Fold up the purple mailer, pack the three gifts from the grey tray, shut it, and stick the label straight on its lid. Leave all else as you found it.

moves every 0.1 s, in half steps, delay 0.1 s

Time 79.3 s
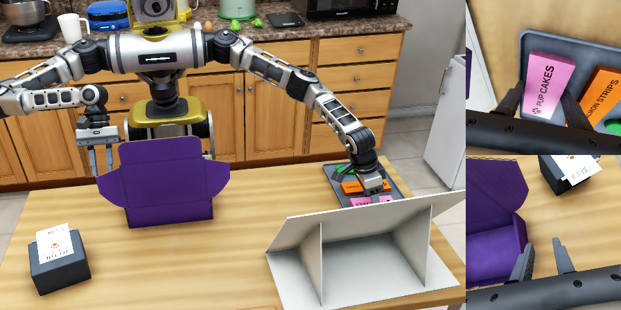C535 R402682479508585448401500486030e327642517 L590710475528596492492510599058e545649545

L500500500500500500497
L500500500500500500497
hold
L500500500500500500497
hold
L500500500500500500497
L500496500
L500478500500500500497
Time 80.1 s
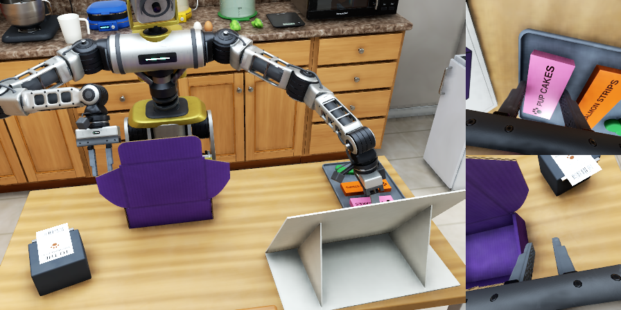C535 R402682479508585448401500486030e327642517 L590709475528596492492510599054e545649545

L499456498
L497438500
L494428499
L494422499
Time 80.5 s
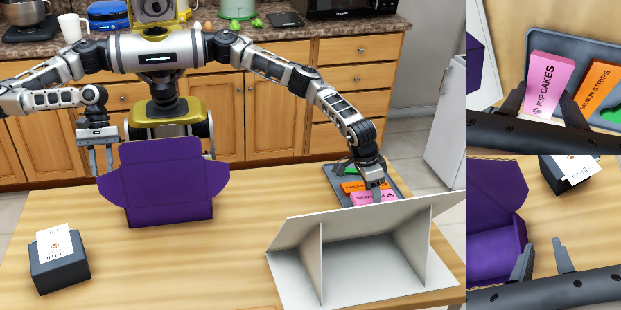C535 R402682479508585448401500486030e327642517 L590699475528596492492510599054e547644547

L493428498
L497456500
hold
L500500500
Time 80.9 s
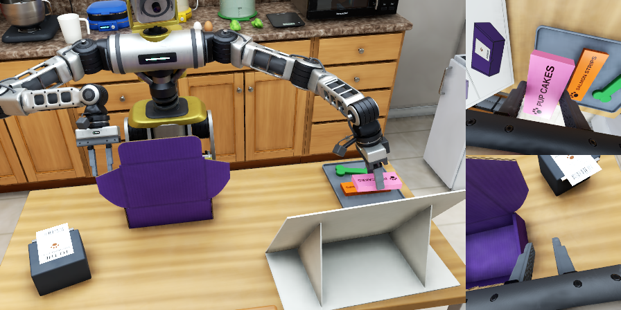C535 R402682479508585448401500486030e327642517 L589687475528596492492511599054e548640547

hold
R499498498502502499500 L491498502
R496486495510510493500 L457498510
R493474490519516486500 L418498521
